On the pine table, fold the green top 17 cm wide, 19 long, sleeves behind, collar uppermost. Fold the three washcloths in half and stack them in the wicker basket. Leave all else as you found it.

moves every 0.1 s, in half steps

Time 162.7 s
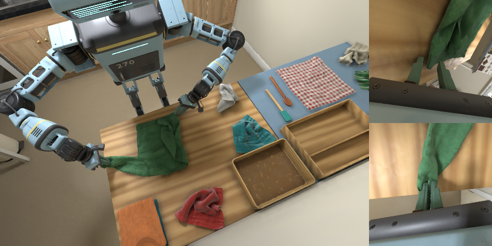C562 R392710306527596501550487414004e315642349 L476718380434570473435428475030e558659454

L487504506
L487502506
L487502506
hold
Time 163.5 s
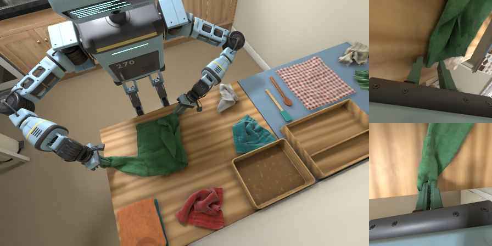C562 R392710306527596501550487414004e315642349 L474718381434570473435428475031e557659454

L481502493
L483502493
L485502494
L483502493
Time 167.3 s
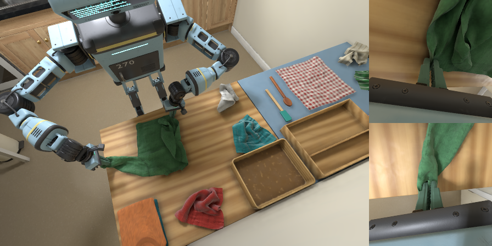C562 R392710306527596501549487414004e315642349 L468722379477597491410476465006e547662424

L504502501
hold
hold
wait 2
L496496499503500493500
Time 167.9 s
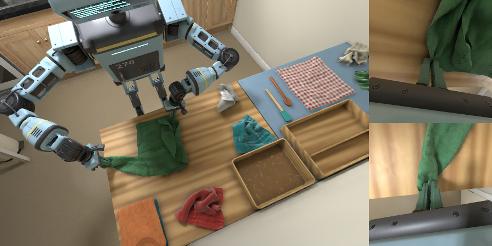C562 R392710306527596501550487414004e315642349 L469722379477597491410476465006e547662424

L494490498505500487500
L491488496506500485495
L491488496507500483500
L493488497507500483500e474484457
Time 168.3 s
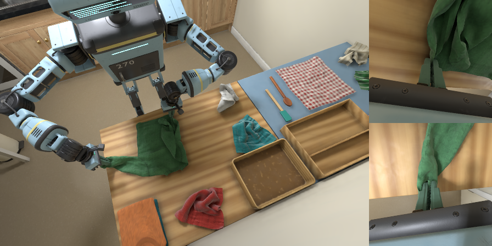C562 R392710306527596501550487414004e315642349 L467720379488599495408487464003e542660417

L493488497506500485500
L496492499504500491500
hold
hold
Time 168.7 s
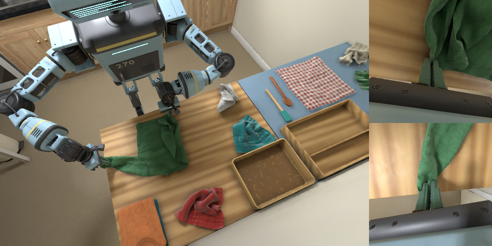C562 R392710306527596502550487414004e315641349 L466718378495600498407495464003e539658412

hold
L494496498504500489500
L489494496508502480500
L487492495510502476500
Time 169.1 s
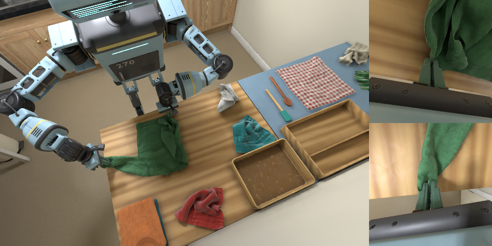C562 R392710306527596501550487414004e315641349 L465717378502600501407502464003e535658407

L489492496510500474500
L489490496510500474500
L489492496510500476500
L486500497510500474500e443478454
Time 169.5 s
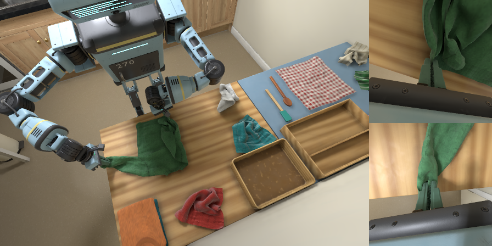C562 R392710306527596501550487414004e315641349 L463716377521597508409522465003e525656398

L484504496511500472500e435468448
L485506494512500470500e429466452
L487508495512500470500e426470458
L487506495511500472500e424472463
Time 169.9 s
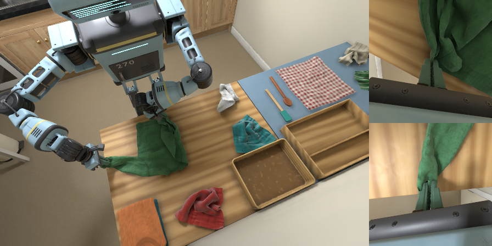C562 R392710306527596501549487414004e315641349 L461717376539591515415542467003e510649387

L486508497510500474500e428478471
L491502496507502483500e453486483
Le483496495
L500500500500500500500
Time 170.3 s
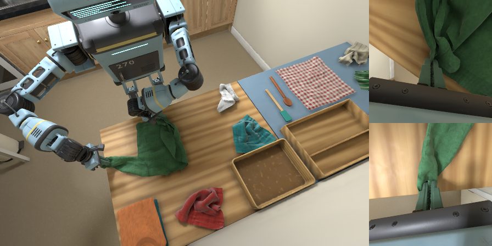C562 R392710306527596502550487414004e315642349 L458718375553583520423556471003e499646384

hold
hold
hold
L499506502e498496499
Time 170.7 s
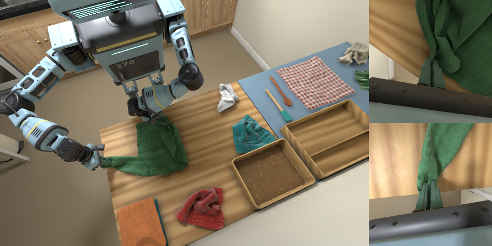C562 R392710306527596501550487414004e315642349 L458718375552583520423556470003e499646384

L499510502500500500510e495490496
L499504502500500500506e493486495
L498498499500500500503e493484495
L496496499e494488498
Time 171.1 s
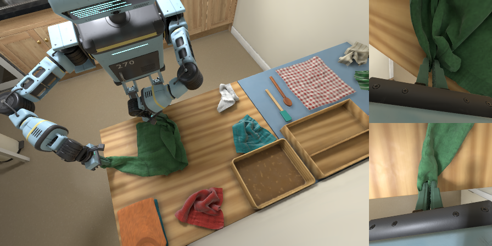C562 R392710306527596501549487414004e315642349 L458719375552583520423556470014e498644383

hold
L498498499
hold
L494498498
L491498496
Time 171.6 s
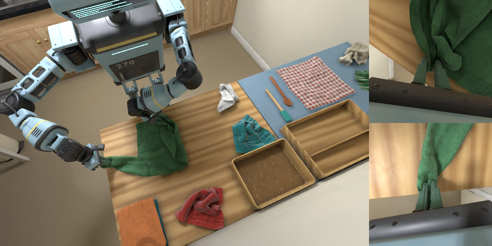C562 R392710306527596501550487414004e315642349 L458719375552583520423556470016e497643383

L486500497
L487500495
L487500495
L489500496
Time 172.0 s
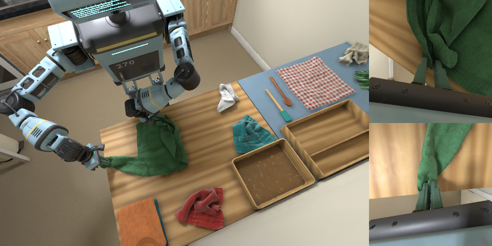C562 R392710306527596501550487414004e315642349 L455718374552583520423556470016e495644382

L488500497
L488496497499500502500
L488482497496500509500
L490466498493500517500
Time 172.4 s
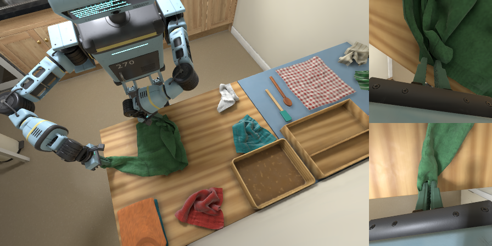C562 R392710306527596501550487414004e315642349 L452717374550584519421554470016e494643382

L494458500491500522500
L499458502491500522500
L524464505490500524500
L548472508490498524500e598472535
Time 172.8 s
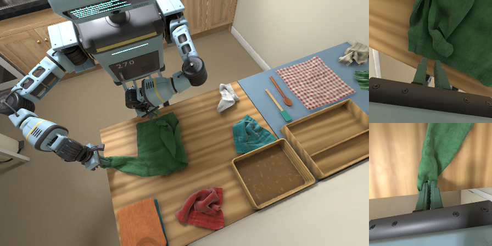C562 R392710306527596501549487414004e315642349 L453708374535593513413538467016e506638384

L564476513490498526500e608474547
L564474512490500526500
L563476514492500527500
L564472513490500526500
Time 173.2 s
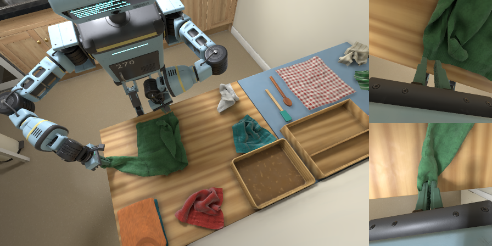C562 R392710306527596501550487414004e315642349 L466703377516599506408517464016e530633397

L566474513490500524500
L566476513490500524506
L568486512494500519500
L573496512497500514511
